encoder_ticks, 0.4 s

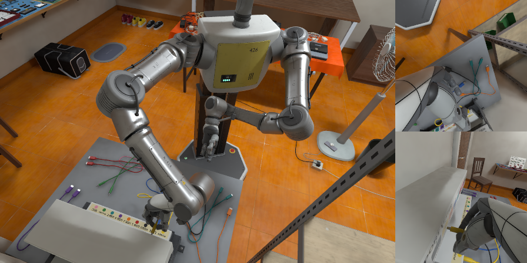R joints 91 58 -111 83 -102 89 -2, 631 -424 164, 35 -21 -91, -59 -81 -3, 0, tips 18 41 122, 19 61 123, 7 48 68, -11 46 60. L joints 81 -2 -114 123 15 -103 -50, 398 -184 163, 91 -41 0, 0 -1 100, 17, tips 16 -28 122, 17 -74 124, 7 -47 80, -11 -43 71. Torso joints 773. Base. Camera 879 -369 923, -63 17 -76, 21 98 4
3079,2713,780,2992,888,3059,2022,0,18,41,122,19,61,123,7,48,68,-11,46,60,2973,2025,753,3445,2216,878,1476,17,16,-28,122,17,-74,124,7,-47,80,-11,-43,71,773,0,0,2048

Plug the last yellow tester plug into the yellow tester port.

3076,2711,781,2979,887,3055,2011,0,18,56,116,22,46,115,7,48,68,-11,46,60,2973,2026,753,3445,2216,878,1476,17,16,-27,122,17,-74,124,7,-47,80,-11,-44,71,773,0,0,2048
